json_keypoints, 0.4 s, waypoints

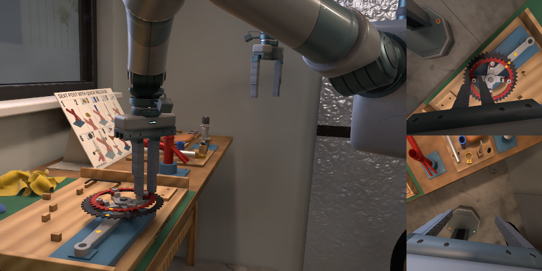R 510 -113 1088, 0 0 -100, 0 -100 0, 128. L 420 490 896, 0 0 -100, 7 100 0, 22. Camera -173 958 1158, 66 -73 -18, -73 -68 4
{"right": {"points": [509.9, -112.5, 1207.5, 509.8, -38.8, 1087.3, 509.6, -186.8, 1087.7]}, "left": {"points": [419.6, 490.6, 1015.7, 421.6, 511.6, 895.6, 418.5, 469.2, 895.7]}}

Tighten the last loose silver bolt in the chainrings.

{"right": {"points": [510.0, -112.7, 1207.4, 509.8, -38.9, 1087.3, 509.6, -186.9, 1087.5]}, "left": {"points": [419.3, 489.3, 1018.1, 417.1, 510.6, 898.1, 423.8, 468.7, 898.0]}}
